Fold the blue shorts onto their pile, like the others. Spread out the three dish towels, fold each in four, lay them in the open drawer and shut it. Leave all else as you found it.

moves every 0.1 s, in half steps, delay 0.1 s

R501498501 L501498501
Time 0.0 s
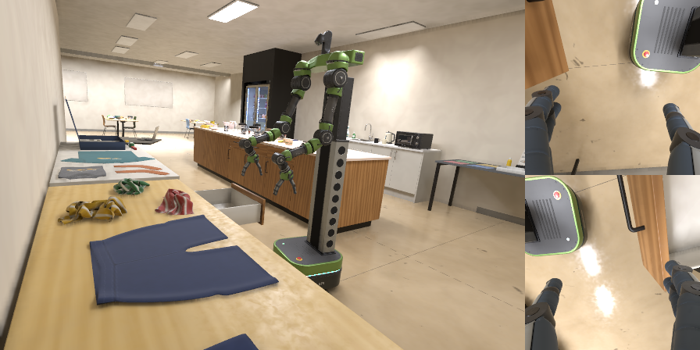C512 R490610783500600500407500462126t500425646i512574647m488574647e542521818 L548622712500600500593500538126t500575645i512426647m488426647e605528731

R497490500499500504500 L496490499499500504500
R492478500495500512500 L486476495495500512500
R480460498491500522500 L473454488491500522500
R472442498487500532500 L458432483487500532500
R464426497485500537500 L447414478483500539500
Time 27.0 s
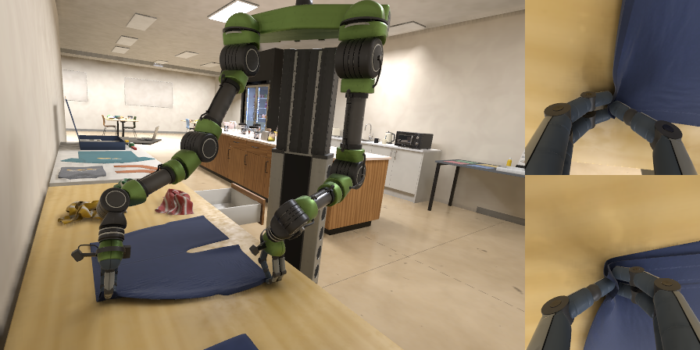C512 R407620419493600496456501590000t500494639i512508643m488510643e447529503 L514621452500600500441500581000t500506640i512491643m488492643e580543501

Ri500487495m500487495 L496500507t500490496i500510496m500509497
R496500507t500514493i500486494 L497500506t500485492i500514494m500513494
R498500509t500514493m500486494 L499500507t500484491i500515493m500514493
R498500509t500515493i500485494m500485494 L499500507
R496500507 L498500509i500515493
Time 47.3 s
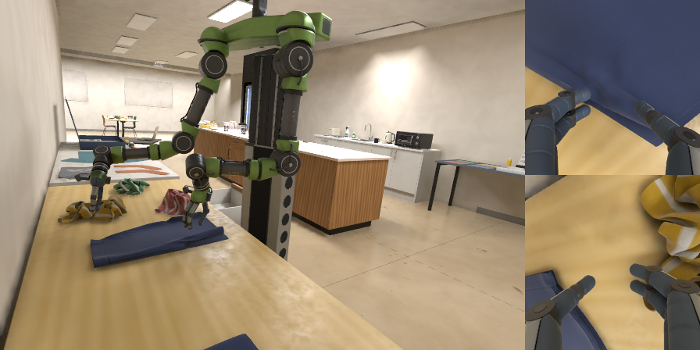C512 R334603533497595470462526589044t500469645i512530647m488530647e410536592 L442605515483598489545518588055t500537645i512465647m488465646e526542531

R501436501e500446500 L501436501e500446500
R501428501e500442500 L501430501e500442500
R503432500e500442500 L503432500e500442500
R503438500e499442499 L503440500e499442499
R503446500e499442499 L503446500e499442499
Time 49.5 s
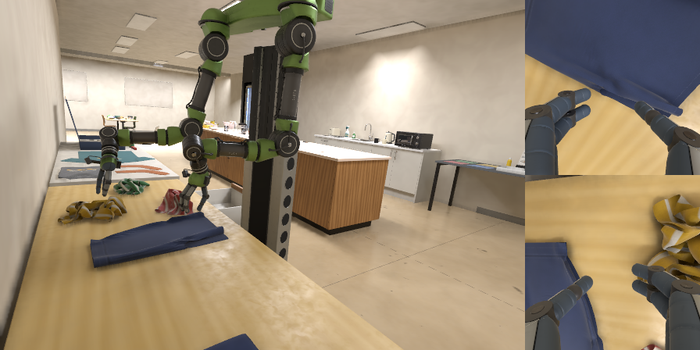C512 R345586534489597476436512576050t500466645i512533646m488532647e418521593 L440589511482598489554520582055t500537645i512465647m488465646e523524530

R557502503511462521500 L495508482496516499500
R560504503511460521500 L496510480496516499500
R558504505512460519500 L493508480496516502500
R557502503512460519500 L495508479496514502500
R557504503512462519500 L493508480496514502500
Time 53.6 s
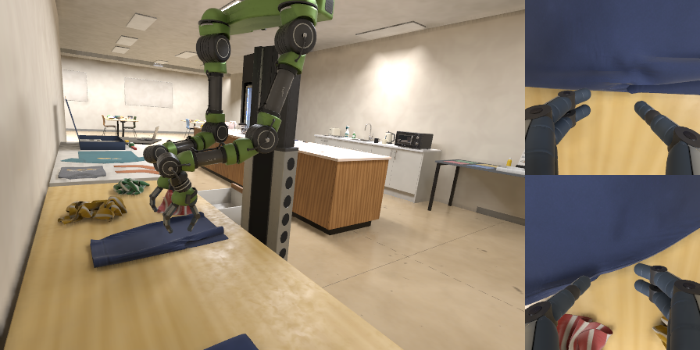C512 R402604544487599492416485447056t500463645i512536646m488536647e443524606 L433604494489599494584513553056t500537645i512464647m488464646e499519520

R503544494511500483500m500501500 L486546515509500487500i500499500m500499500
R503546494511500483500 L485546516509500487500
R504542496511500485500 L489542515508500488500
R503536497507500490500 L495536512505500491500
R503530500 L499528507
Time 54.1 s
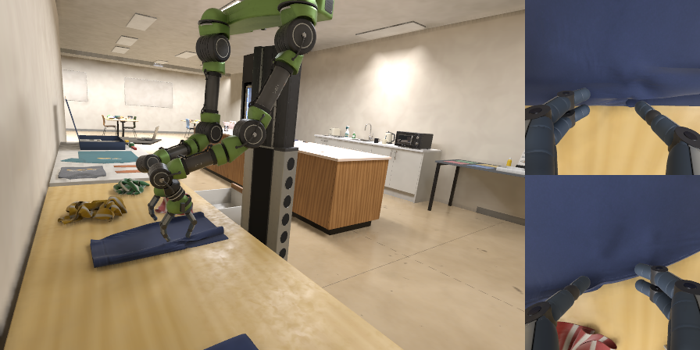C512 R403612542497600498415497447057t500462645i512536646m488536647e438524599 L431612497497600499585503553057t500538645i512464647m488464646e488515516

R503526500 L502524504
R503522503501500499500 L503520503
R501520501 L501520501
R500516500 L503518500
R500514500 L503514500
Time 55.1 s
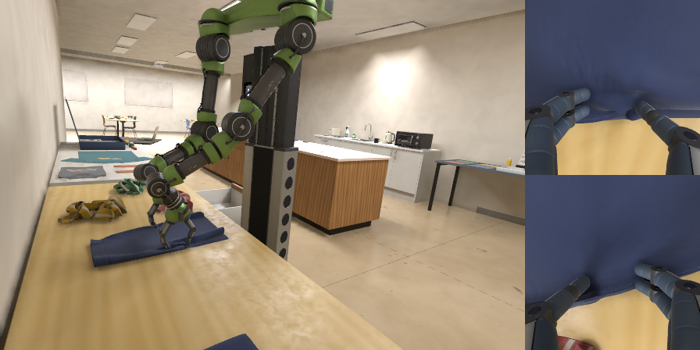C512 R403619542500600500415500447057t500462645i512536646m488537646e434523594 L430619498499600500585501553057t500538645i512464647m488463646e479510513

L501500501t500501501
hold
R503500500i500501501
Ri500502501
R503504500t500500501 L501502501m500499501
R503506500m500501500 L501504501
L501506501
R503506500 Lm500499500
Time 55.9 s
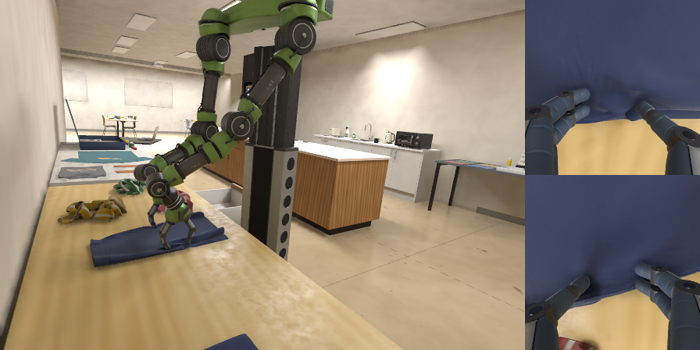C512 R403619542500600500415500447058t500462646i512537647m488537646e434523594 L430619498499600500585501553057t500538646i512463646m488464647e478509513

Lt500501499
Lm500498500
Rt500500499
L504502501i500499501
hold
Rm500501501 Lm500497501
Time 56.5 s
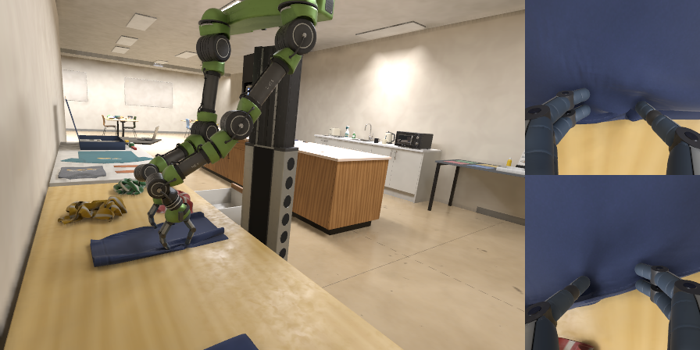C512 R403619542499600500415499447058t500462645i512536647m488537646e434523594 L430619497499600500585501553057t500538645i512463647m488464646e478509512

Lt500500501
Ri500501500 Lm500499500
Rt500506500i500495500m500496500 Lt500494499i500505499m500504499
Rt500512499i500491499m500491499 Lt500488498i500510499m500509499
Rt500516497i500488498m500488498 Lt500486497i500512498m500511498
Rt500511498i500490499 Lt500491499i500509499m500509499
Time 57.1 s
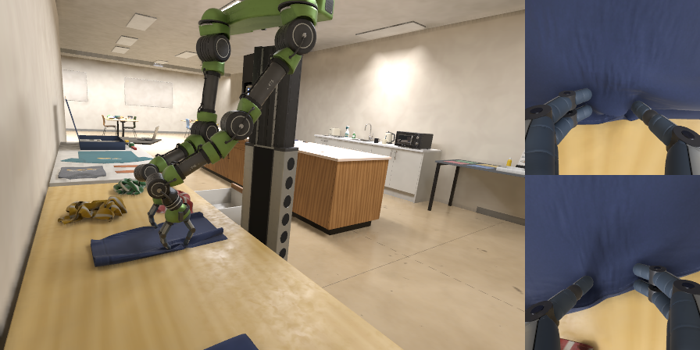C512 R403620542499600500415499447047t500469645i512532646m488532646e434523594 L430620497499600500585501553045t500531644i512467646m488468646e478509513

Lt500496500
Rt500499501i500498501m500499501 Lt500501501i500502501m500501501
Rt500493501i500503501m500504501 Lt500506501i500497501m500496501
Rt500490502i500506501m500507501 Lt500508502i500495501m500494501
Rt500491502i500507501m500507501 Lt500508502i500494501m500493501
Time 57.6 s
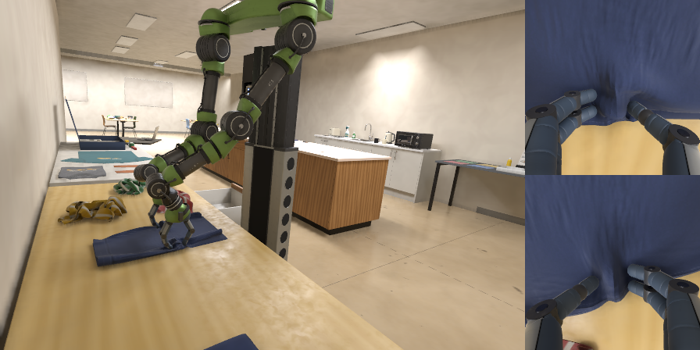C512 R403620542499600500415499447041t500471644i512528645m488528645e434523594 L430620498499600500585501553041t500530645i512471646m488472646e478509513

Rt500493501i500507501m500506501 Lt500506501m500493501
Rt500495501m500506502 Lt500505501i500495501m500494501
Rt500496501i500506502 Lt500504500m500495501
Rt500499500i500503501m500502501 Lt500501500i500499500m500498501
Rt500506499i500497500m500497500 Lt500495499i500504500m500503500
Rt500511498i500493499m500493499 Lt500489498i500508499m500507499
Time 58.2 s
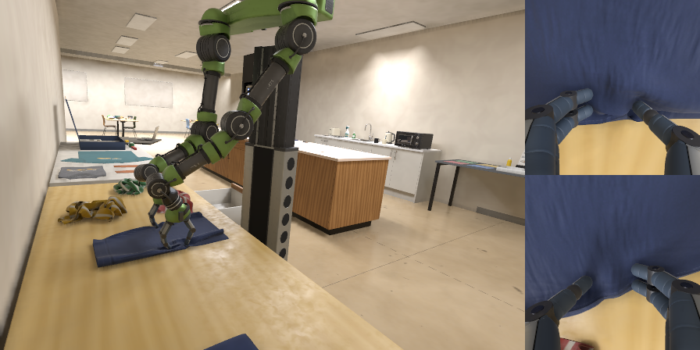C512 R403619542500600500415499447048t500466645i512531646m488531646e434523594 L430619498499600500585501553048t500534645i512468646m488468646e478509513

Rt500514497i500490499m500490498 Lt500484496i500512498m500511498
Rt500509498m500492499 Lt500489498
R503504503 Li500507499
Rt500501501 Lt500499501i500503500m500503500
Rt500500501i500498501 Lt500501501m500501501
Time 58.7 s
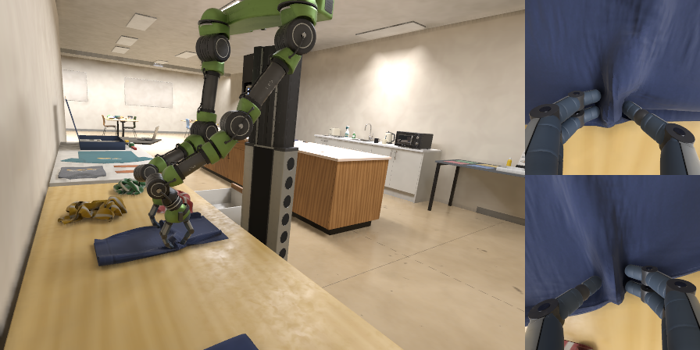C512 R403620542499600500415499447029t500478643i512524645m488523645e434523594 L430620497499600500585501553026t500520643i512477645m488477645e478509513

Rt500498501i500501501m500501501 Lt500504501i500499501m500499501
Rt500495501i500503501m500504501 Lt500507502i500496501m500496501
Rt500494501i500504501m500504501 Lt500507502i500496501m500496501
Rt500494501m500505501 Lt500506501i500496501m500495501
Rt500496502i500504502 Lt500505501i500496501
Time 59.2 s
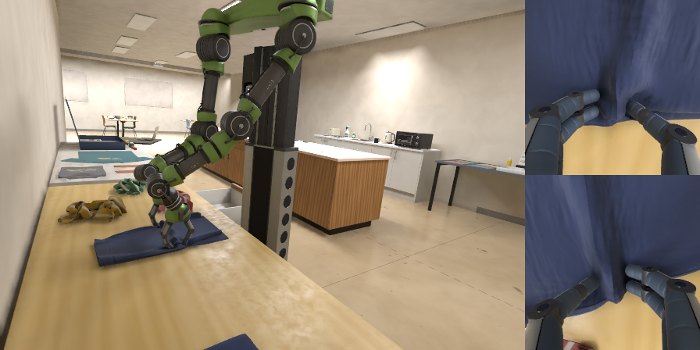C512 R403620542500600500415499447034t500474644i512525646m488524645e434523594 L430620498499600500585501553034t500526645i512475646m488475646e478509513

Rt500501501i500500501m500500501 Lt500501501i500499501m500499501
Rt500508498i500495499m500495499 Lt500497499i500501500m500501500
Rt500514496i500490498m500490498 Lt500491498i500506499m500506499
Ri500491498 Lt500486496i500510498m500509498
Rt500506499i500495500m500495500 Lt500490497i500508498
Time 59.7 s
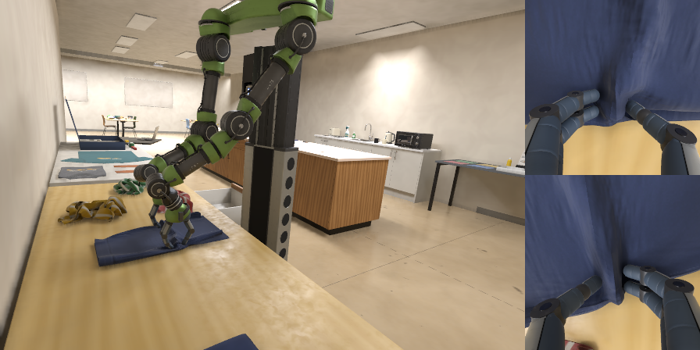C512 R403620542500600500415500447022t500481643i512520645m488520645e434523594 L430620497499600500585501553029t500523644i512477646m488477645e478509513

Rt500501501 Lt500494499i500506499
Rt500498501i500501501m500501501 Lt500499501i500503500m500503500
Rt500495502i500503502m500504502 Lt500501502i500500501m500501501
Rt500494502i500503502 Li500500501
Rt500495502i500503502 L503502503t500501501
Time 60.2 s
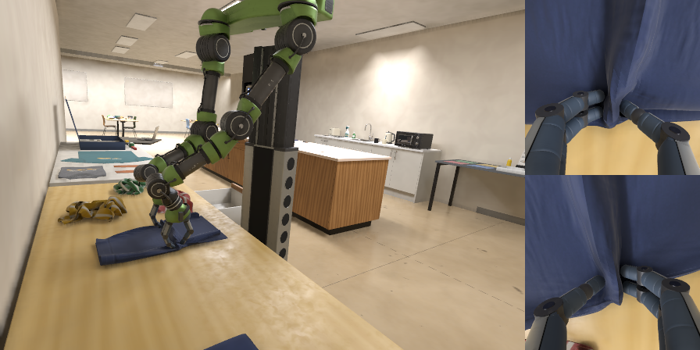C512 R403620542500600500415500447021t500481644i512519645m488519645e434523594 L430620498499600500585501553018t500517644i512482645m488481645e478509513

Rt500500501i500501501m500500501 Lt500497500i500503500m500503500
Rt500507498i500497499m500496499
Rt500512496i500492498m500492498 Lt500498500
L504502501
Rt500504499i500496499m500496499 Lt500501500i500501500m500501500
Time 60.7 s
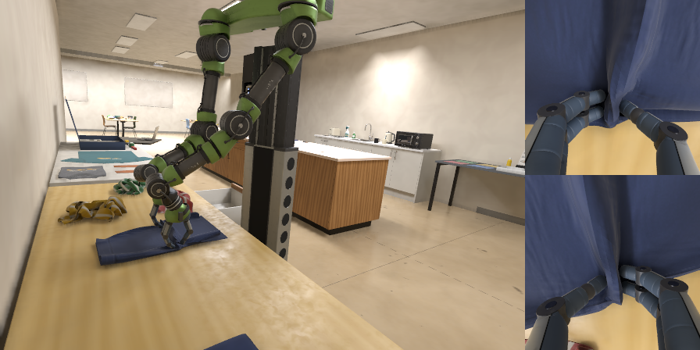C512 R403620542500600500415500447012t500486643i512515645m488515645e434523594 L430620497499600500585501553016t500516644i512483646m488482646e477509512

Ri500498500 Lt500499500i500501500m500502500
Rt500500501i500499501m500498500 Lt500496499i500504500m500504500
Rt500502500i500498500m500497500 Lt500493498i500506499m500506499
Rt500508497i500493498m500493498 Lt500487494i500511496m500512496
R503504503t500513494i500489496m500488496 Lt500482491i500516494m500517494
Rt500517492i500486495m500485494 Lt500484492i500515494m500515494
Lt500488495i500511496m500511496
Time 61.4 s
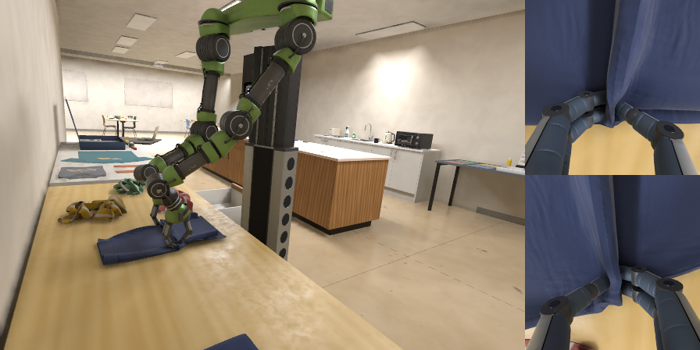C512 R403620542500600500415500447003t500491641i512510644m488512645e434523593 L430620498499600500585501553001t500508641i512490644m488490644e477509512

Rt500517491i500486494m500483493 Lt500484492i500514494m500514494
Rt500518491i500485494 Lt500483491i500515494m500515494
Rm500483493 Lm500516493
Ri500485493m500482492 Lt500483491i500516493
Lm500516493
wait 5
R503498503499500501500 L504496501
R503490503497500503500 L504490501497500503500
R503480503496500507500 L504480501496500504500
R503470503495500509500i500484493 L506470503495500509500m500516493
R501464501493500510500t500518490 L506462503493500510500t500483490
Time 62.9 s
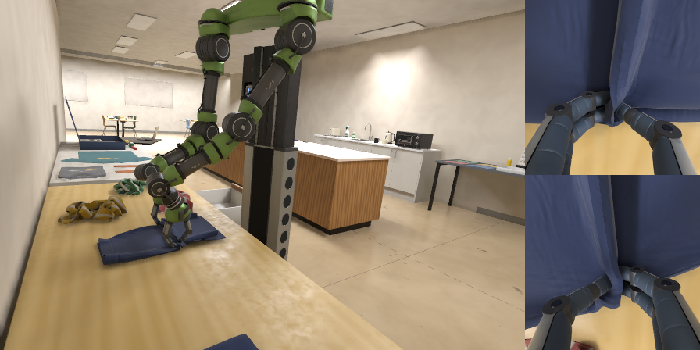C512 R403619542498600499415498447001t500492641i512510644m488511645e435523595 L430619497498600499585502553000t500507641i512491644m488491644e481511514

R503460503493500510500 L507460501493500510500m500516493
R501460501493500510500 L506458500492500512500
R501460501493500510500 L504460498493500510500
R501460501493500510500 L503460500493500510500
R503462503493500510500 L503462500493500510500
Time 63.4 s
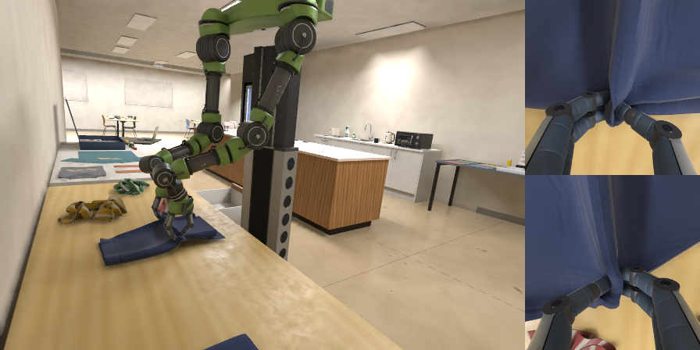C512 R403611542491599494416489447001t500492641i512509644m488511645e441524603 L431611497491599494584511553000t500507641i512491644m488491644e495518520

R501466501493500510500 L504466501493502510500
R503472503 L504472501
R501482501497500506500 L504482501497500506500
R501490501m500482492
hold
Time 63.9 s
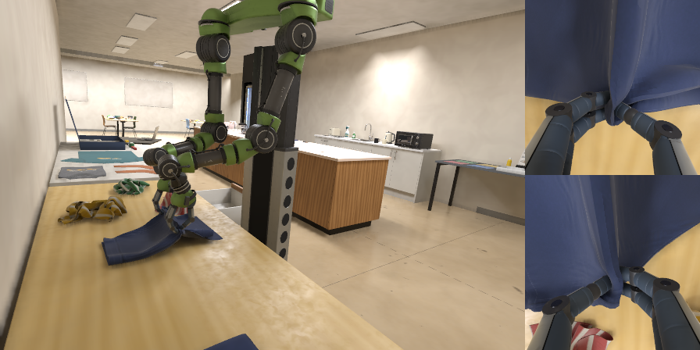C512 R403605542486599491417483447001t500492641i512509644m488511645e443524606 L431605497486599491584517552000t500507641i512491644m488491644e501520522

L500498500
hold
hold
R501486501496500504500 L501484501496500504500
R501470501493500510500 L501470499493500510500
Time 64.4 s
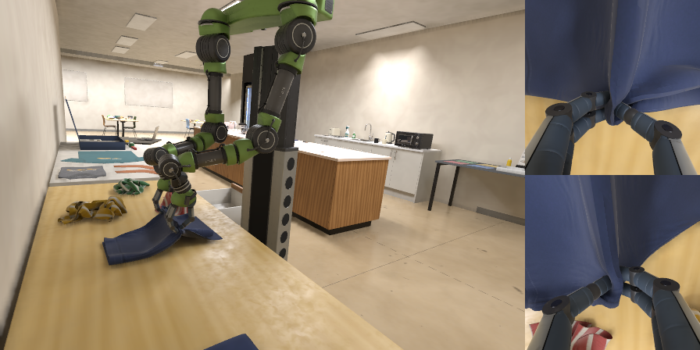C512 R403605542485598491417483447001t500492641i512509644m488511645e444523607 L431605497485598491583517553000t500507641i512491644m488491644e501520522

R500448500488500519500 L501448499487502518500
R500432500483500525500 L503434497483502525500
R499422499481500529500 L503422497481500529500
R499416499480500531500 L501416496480500531500
R497414497479500532500t500518490 L501414496480500531500i500516493
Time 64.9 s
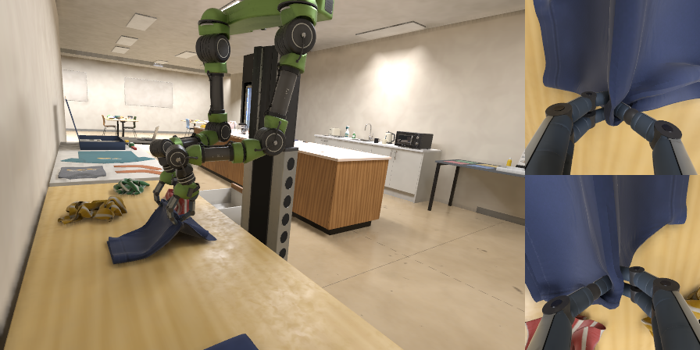C512 R402594542472594482420467450000t500492641i512509644m488510645e449522616 L430594496472594482580533550000t500507641i512491644m488491644e514523527

R497414497479500532500 L498414496479500532500
R496416496479500532500 L497416494480500531500
R494416495480500531500 L495416493480500531500t500482491
R490418493481500529500 L491416492481500529500
R484418491483500528500t500517491i500484492 L485418489483500528500
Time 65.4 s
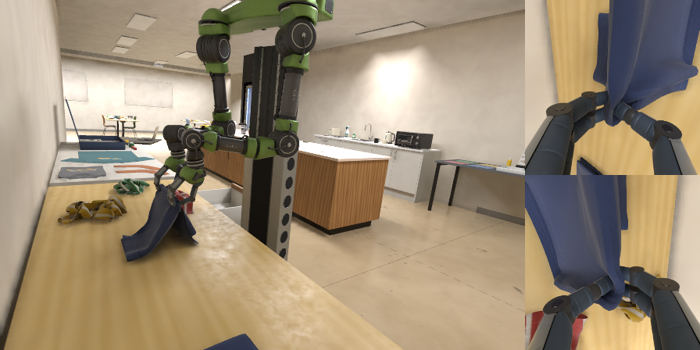C512 R400578540453583470430444456000t500494641i512509644m488509645e452519627 L429577495453583471571555544000t500506641i512491644m488491645e525524531

R480420490484500526500 L482420487484500526500t500482490m500517492
R480420487484500523500 L481420485484500526500i500517492
R478420488484500523500 L478420485484500523500
R478420488484500523500m500483491 L478420485484500523500
R477420487486500525500 L478420485484500523500
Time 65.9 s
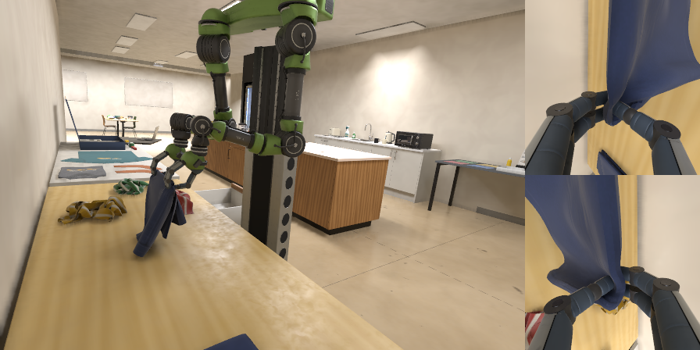C512 R396562538440570462440429462000t500494641i512509644m488509645e453518632 L424561492439570463560571537000t500506641i512491645m488491645e529524532

R478422485486502525500 L480422487484500523500
R481432488487502520500 L484432488485500522500
R487444491489500517500 L485446489489500517500
R491464495492500512500i500483492 L493466493
hold
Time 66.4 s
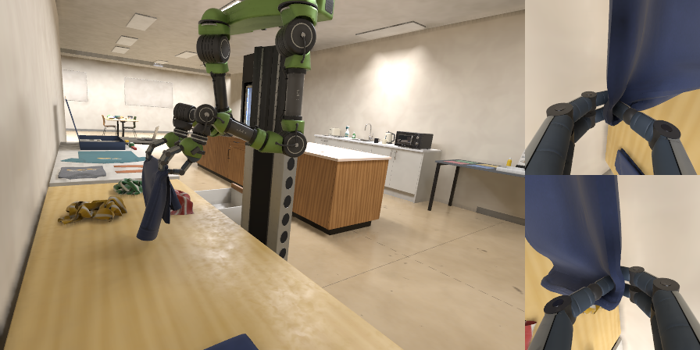C512 R392549535431559457450419469000t500495640i512509644m488509645e452518633 L420549490431558457549581531000t500506641i512491645m488491645e530524533

L501492499497500503500
hold
hold
hold
hold
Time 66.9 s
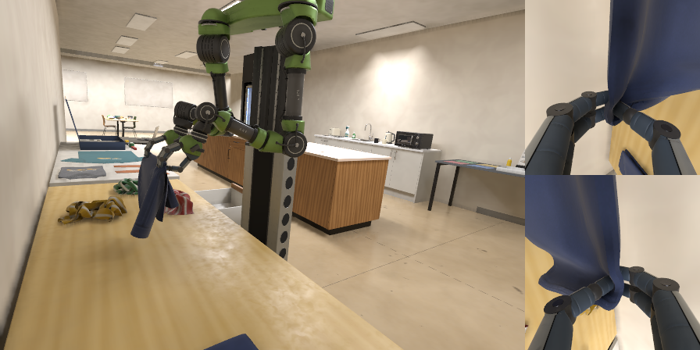C512 R391546534430556456453417470000t500495640i512509645m488509645e452517633 L420546489429556456547583530000t500506641i512491645m488491645e530524533

hold
hold
hold
hold
hold
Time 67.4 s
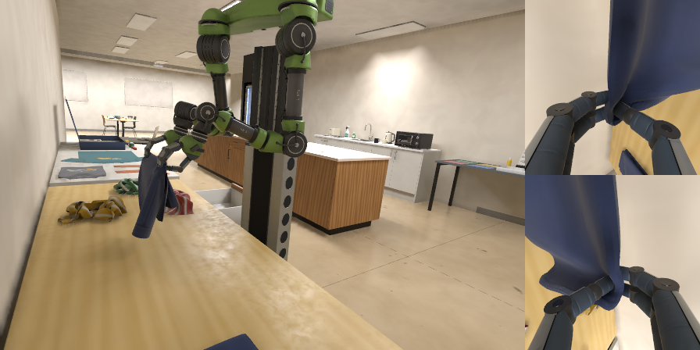C512 R391546534430556456453417470000t500495640i512509645m488509645e452517633 L420546489429556456547583530000t500506641i512491645m488491645e530524533

hold
hold
hold
hold
hold
